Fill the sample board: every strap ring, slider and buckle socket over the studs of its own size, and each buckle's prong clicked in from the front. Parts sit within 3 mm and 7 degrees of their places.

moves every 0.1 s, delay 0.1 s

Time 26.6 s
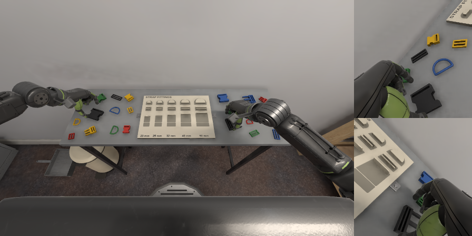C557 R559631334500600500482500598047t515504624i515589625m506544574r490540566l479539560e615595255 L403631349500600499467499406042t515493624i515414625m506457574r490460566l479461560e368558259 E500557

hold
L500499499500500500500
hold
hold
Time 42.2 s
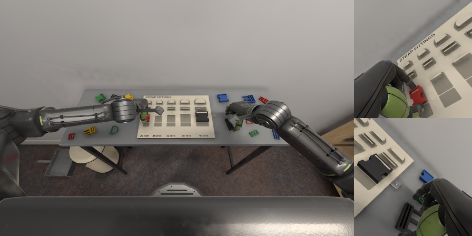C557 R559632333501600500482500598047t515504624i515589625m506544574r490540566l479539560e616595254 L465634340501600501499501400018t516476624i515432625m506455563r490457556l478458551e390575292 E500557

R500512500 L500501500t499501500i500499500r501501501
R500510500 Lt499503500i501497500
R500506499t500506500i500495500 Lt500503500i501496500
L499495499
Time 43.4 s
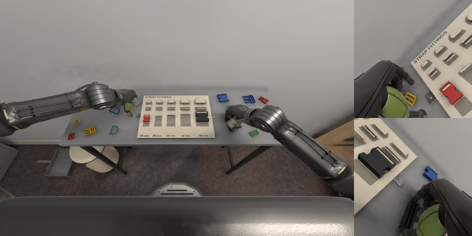C557 R559637333501600500482500598035t515512624i515580626m506544572r490541564l479539558e615597252 L445629351501600500473500404035t515488624i515419625m506456573r490459563l478460557e378563281 E500557

R500492499t501519497i502482497m500500497r500500497l501500497 L452498524501518499500r500500502e490483488
R500490499i502482497m500500497r500500497 L455499523501517500500e495487495
R498487498500497500500m500500497l500500498 L457500522501517500500r500501501l501500501e499494500
R497484498500495500500m500500497r500500497l500500498 L458500521501516500500e502503503
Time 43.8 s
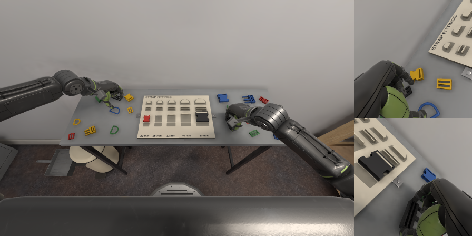C557 R559633333501600500481500598034t515513624i515580625m506544568r491540561l479539555e616595253 L425629362501600500449500414035t515488624i515419625m506456574r490459565l479461559e375557278 E500557

R495483497500493500500 L459501521501516500500e506511508
R489486495500486500500m500500497r500500497l500501498 L459504521500517500500
R483490492500478500500 L460506521501517500500
R478495489500470500500m500500497r499501498l500501498 L470505516502513500500
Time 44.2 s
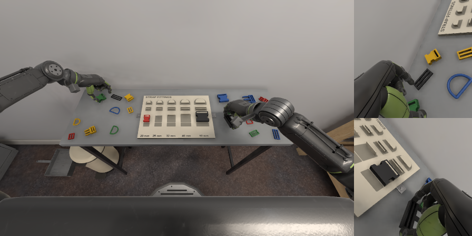C557 R554627331501600501460500592034t515513624i515580625m506544565r491540558l479540553e618592256 L407631371501600500430501429035t515488624i515419625m506456574r490460566l479461559e380563284 E500557

R474498488500464500500 L481504509501508501500
R472499487500462500500 L491501503
R471500487500462501500t502518498m500501499r500501499l500501499
R471501487500462501500
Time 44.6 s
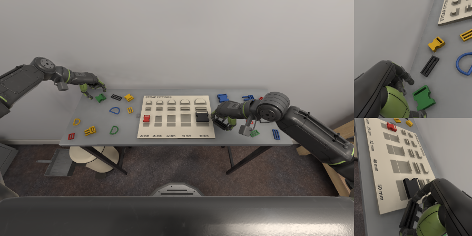C557 R542627326501600501418500557034t515513624i515580625m506544563r490541557l478541552e616590262 L402633374501600500425501434035t515488624i515419625m506456574r490460566l479461559e383565287 E500557

R472503487500463500500
R475506489500467500500r500502499
R480508491499473501500
R487506493499481501500
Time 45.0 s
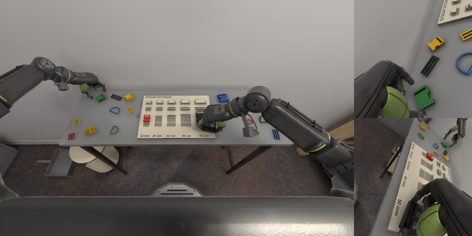C557 R531630321501600501401501511035t516513624i515580625m506545563r490543556l478542551e610594272 L402633374500600500425501434035t515488624i515419625m506456574r490460566l479461559e383565287 E500557

R493503495500489500500
R497501497501495500500 L501498499
hold
hold
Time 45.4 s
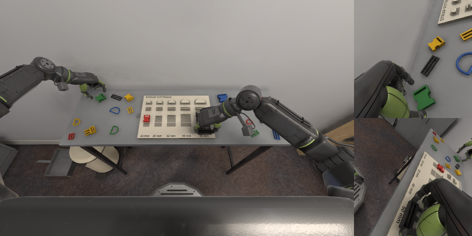C557 R529631320501600501400501500035t516513624i515580625m506545563r490543556l478542551e608595274 L402633374500600500425501434035t515488624i515419625m506456574r490460566l479461559e383565287 E500557

hold
hold
R501500500 L502498499
R502500500 L503498499
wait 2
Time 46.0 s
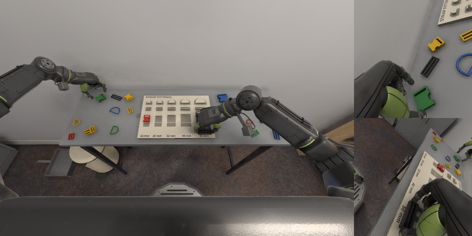C557 R529632321500600501400500501035t516513624i515580625m506545563r490543556l478542551e608595274 L402633374500600500425501434035t515488624i515419625m506456574r490460566l479461559e383565287 E500557

hold
R501501500
R500503501501500500500
R500505501502499500500
R500506501
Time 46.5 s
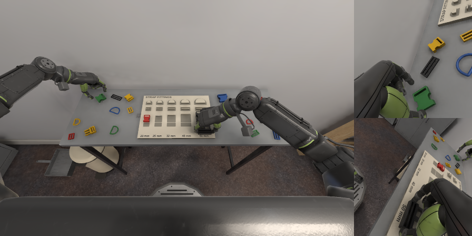C557 R529633321501600502400501500035t516513624i515580625m506545563r490543556l478542551e608595273 L402633374500600500425501434035t515488624i515419625m506456574r490460566l479461559e383565287 E500557

R500504503501500501500
R500502505
R501500509
R501499511
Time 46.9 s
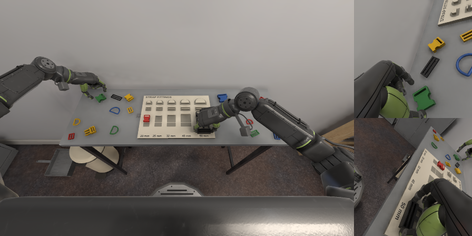C557 R529635324500600503400500500035t516512624i515580625m506545563r490543556l478542551e606596274 L402633374500600500425501434035t515488624i515419625m506456574r490460566l479461559e383565287 E500557

R501499512
R500499512
R500499513
R501499512t501514498i501487498
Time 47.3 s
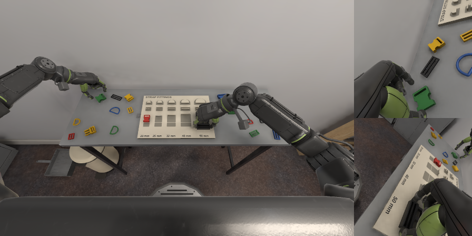C557 R529635330500600503400500500035t516512624i515580625m506545563r490543556l478542551e604596278 L402633374500600500425501434035t515488624i515419625m506456574r490460566l479461559e383565287 E500557

R501499506t500505500i500495500
Rt500499500i500501500
Rt500497500i500503500
Rt500495500i500504500
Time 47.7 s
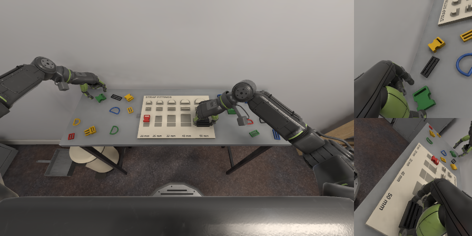C557 R529635332500600503400500500037t516511624i515582625m506545563r490543556l478542551e603596279 L402633374500600500425501434035t515488624i515419625m506456574r490460566l479461559e383565287 E500557

hold
Rt500498500m500499502r500499502l500499501
Ri500501500m500499506r500498504l500499504
Rr500499503l500499503
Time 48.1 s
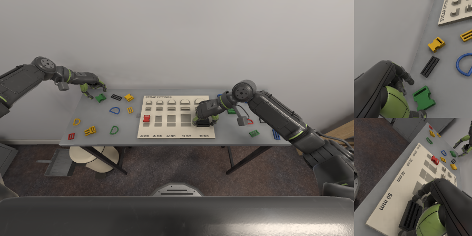C557 R529635332500600503400500500042t516507624i515585625m506544565r490542557l478541552e603596279 L402633374500600500425501434035t515488624i515419625m506456574r490460566l479461559e383565287 E500557

R501499494m500500506r500499506l501499505
R501498489500501500500m500500506r500499505l500500503
R503498485499504500500r500500504l500500503
R507499484497508500500m500500503r500500502l500500502
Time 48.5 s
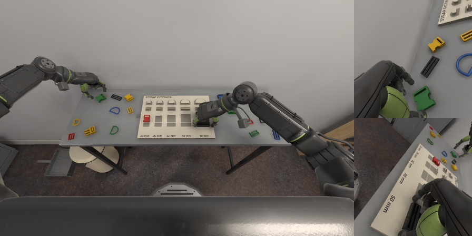C557 R529634328500600502400500503042t516507624i515585625m506544573r490541563l478540557e605596276 L402633374500600500425501434035t515488624i515419625m506456574r490460566l479461559e383565287 E500557

R516499487498512500500r500500502
R523499491499515500500m500500501
R520499495500512500500l501500501
R513500499500507500500
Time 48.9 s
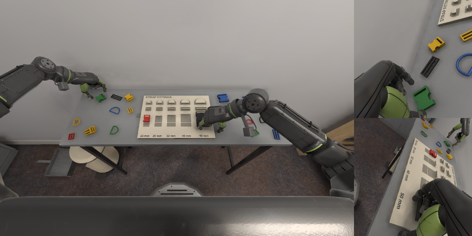C557 R537634324500600500402500522042t516507624i515585625m506544574r490541565l478540558e612593268 L402633374500600500425501434035t515488624i515419625m506456574r490460566l479461559e383565287 E500557

R506500506r500500501
R502499512l500499501
R500499516
R500499517
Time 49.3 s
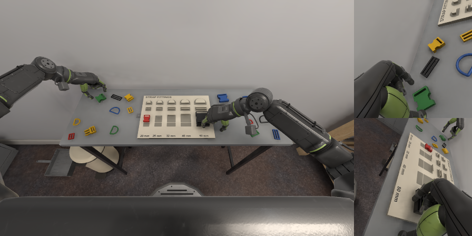C557 R538634327500600500403500523041t516507624i517583626m506544574r490541566l479539559e612593268 L402633374500600500425500434035t515488624i515419625m506456574r490460566l479461559e383565287 E500557

R502499516i498504500
R502499514i495506499
R502499512502503500500i493507499
R502499509i491508499
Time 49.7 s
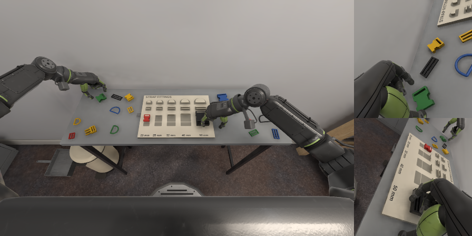C557 R538634331500600499402500521039t515508624i522580626m506544574r490541566l479539560e610594273 L402632375500600501425501434035t515488624i515419625m506456574r490460566l479461559e383565289 E500557

R502499498i490509499
R501499489502503500500i489510499
R495499489501498500500i491509498
R487499493501492500500i493507498
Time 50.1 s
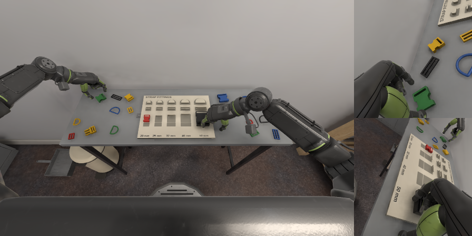C557 R538635326500600500402500521043t515508624i514587625m506544574r490541566l479539560e612593269 L402633374500600500425500434035t515488624i515419625m506456574r490460566l479461559e383565287 E500557

R480498500501486500500i496503499
R478499506500484500500i500498500
R485499513500490500500i502495501
R495499516i503495501
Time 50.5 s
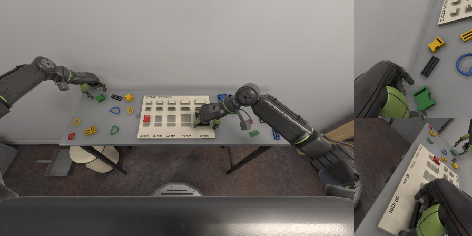C557 R529634329500600501400500501044t516507624i512589625m506544574r490541566l479539560e604596277 L402633374500600500425501434035t515488624i515419625m506456574r490460566l479461559e383565287 E500557

R501499511500499500500
hold
Ri501499500
Rt499505500i500495500
